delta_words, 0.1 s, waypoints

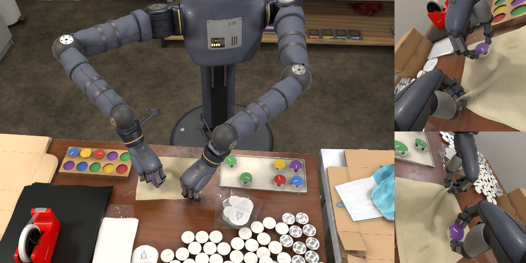R -190 999 683, -4 100 -4, 63 -1 -78, 30, tips 15 24 124, 24 70 125, 7 68 125, -10 40 61, -21 39 55. L -64 1016 641, 0 100 0, 84 0 55, 0, tips 16 -42 122, 21 -58 125, 4 -56 125, -13 -52 121, -28 -54 109. Base. Camera 1032, -4 76 65, 100 5 0

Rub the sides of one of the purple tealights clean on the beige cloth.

R right 3 up 8 tipnear 3 ccw 1 tipleft 3 close 14t501514497i499492498m500493497r500500498l500500499 L right 0 tipaway 0t501489496i499508497m500503499r500500500l500500500 B500500500
